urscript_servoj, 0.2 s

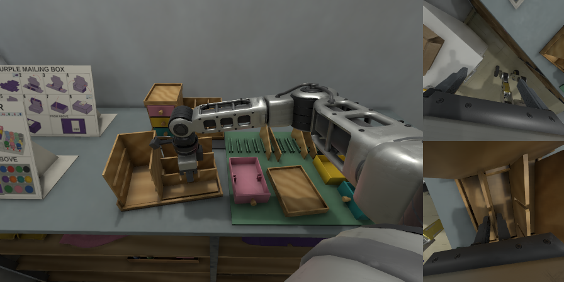R joints 75 38 -91 96 77 -81 -10, 449 -152 894, 0 0 -100, 94 -34 0, 16. L joints 105 67 -80 102 102 -112 38, 401 339 1158, 0 0 -100, 0 -100 0, 110. Torso joints 461. Base. Head -30 41. Camera 113 -42 1343, 65 -37 -66, -49 -87 0
servoj([1.3122, 0.6558, -1.5924, 1.6820, 1.3424, -1.4169, -0.1735]) # right
rq_move(218) # right
servoj([1.8343, 1.1635, -1.3904, 1.7796, 1.7728, -1.9588, 0.6668]) # left
rq_move(0) # left
set_torso([0.461])
set_base([0.000, 0.000, 0.0000])
set_head([-0.5166, 0.7181])

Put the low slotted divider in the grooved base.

servoj([1.3123, 0.6564, -1.5919, 1.6822, 1.3427, -1.4157, -0.1744]) # right
set_base([0.000, 0.000, -0.0002])
